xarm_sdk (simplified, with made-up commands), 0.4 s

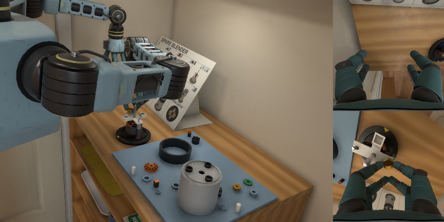R 499 28 98, 0 0 -100, -15 99 0, 17, tips 19 -17 131, 19 16 131, -19 6 127, -19 -6 127. L 584 234 160, 0 0 -100, -31 -95 1, 91, tips 18 53 131, 19 -54 131, -19 -53 131, -19 53 131. Base. Camera -208 -672 577, 71 55 -44, 65 -75 10
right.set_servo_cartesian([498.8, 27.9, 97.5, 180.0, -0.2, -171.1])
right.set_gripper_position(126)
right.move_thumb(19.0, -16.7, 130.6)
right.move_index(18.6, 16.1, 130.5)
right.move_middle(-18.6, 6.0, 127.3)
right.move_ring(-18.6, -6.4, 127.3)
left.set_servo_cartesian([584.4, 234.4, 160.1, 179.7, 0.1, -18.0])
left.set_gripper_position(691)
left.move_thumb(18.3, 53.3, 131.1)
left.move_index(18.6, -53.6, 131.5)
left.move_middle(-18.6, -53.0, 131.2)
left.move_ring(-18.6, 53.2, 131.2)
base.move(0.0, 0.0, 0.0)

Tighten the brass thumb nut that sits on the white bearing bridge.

right.set_servo_cartesian([491.4, 39.7, 97.9, 179.9, -0.4, -127.9])
right.set_gripper_position(157)
right.move_thumb(19.0, -18.2, 130.6)
right.move_index(18.6, 18.5, 130.6)
right.move_middle(-18.6, 8.3, 127.5)
right.move_ring(-18.6, -8.0, 127.3)
left.set_servo_cartesian([584.3, 234.4, 160.1, 179.7, 0.1, -18.0])
left.set_gripper_position(692)
left.move_index(18.6, -53.6, 131.4)
left.move_middle(-18.6, -52.7, 131.6)
left.move_ring(-18.6, 52.9, 131.5)
base.move(0.1, 0.0, 0.0)
